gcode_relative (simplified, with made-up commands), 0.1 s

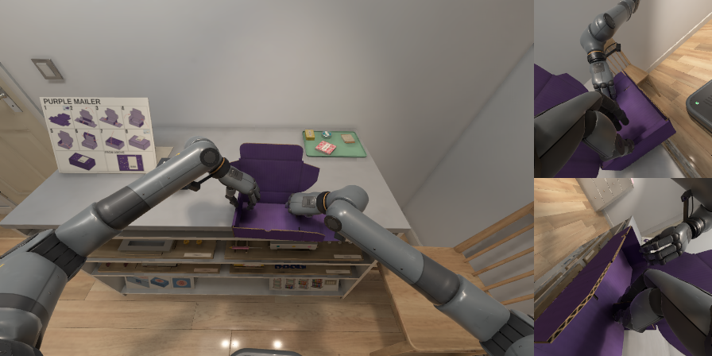R 542 -74 871, 46 5 -89, 10 99 11, 0, tips 16 37 124, 24 50 125, 6 51 123, -13 51 121. L 521 104 930, 1 3 -100, 2 100 3, 25, tips 16 -26 124, 25 -68 124, 6 -68 125, -14 -68 121. Base. Camera 122 5 1450, 71 4 -71, 5 -100 0

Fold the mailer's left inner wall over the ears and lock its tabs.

T2 G91 G1 X-1.2 Y-0.1 Z-0.8 A-0.3 B0.6 C-0.5 S27.5
T2 M100 (thumb) 0.6 -3.2 -0.9
T2 M100 (index) 0.0 3.6 0.0
T2 M100 (middle) 0.0 3.7 -1.0
T2 M100 (ring) 0.0 3.7 0.0
